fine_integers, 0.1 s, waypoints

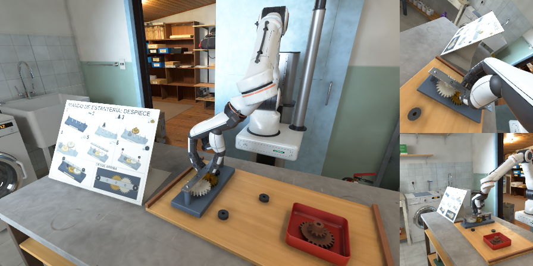R 607 -52 954, 0 1 -100, -2 -100 -1, 18, tips 21 46 176, 34 85 178, 8 86 177, -15 61 79, -31 59 72. Base. Camera 1104 210 1306, -80 -46 -38, -49 87 -2
60732,-5227,95448,-31327,239,78,1797,2053,4643,17636,3359,8550,17817,839,8589,17750,-1470,6060,7919,-3113,5924,7224,0,0,0

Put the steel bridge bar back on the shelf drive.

60732,-5183,95272,-31312,126,-30,347,2441,7623,16567,3102,6999,17262,782,7316,17186,-1429,6048,7917,-3041,5913,7231,22,-15,0
